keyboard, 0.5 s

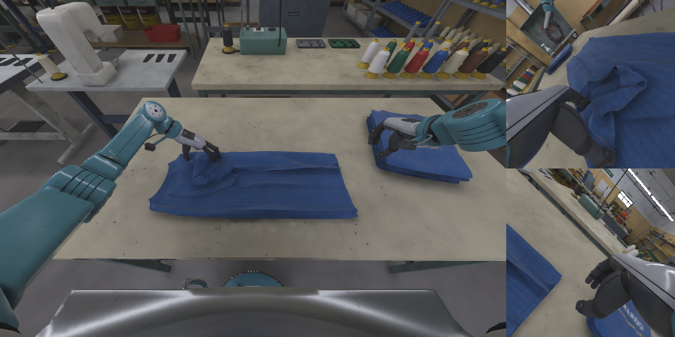R 375 379 351, 0 100 9, 0 -9 100, 36, tips 15 21 124, 21 72 125, 4 72 125. L -201 515 418, 4 100 0, -100 4 0, 95, tips 17 9 123, 21 -96 127, 4 -106 125. Base. Head 0 54. Camera 532, 0 81 58, 100 0 0

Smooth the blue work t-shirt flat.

L> a5 r1 s3 x1 thumb 0 1 0 index 0 -1 -1 middle 1 -1 0
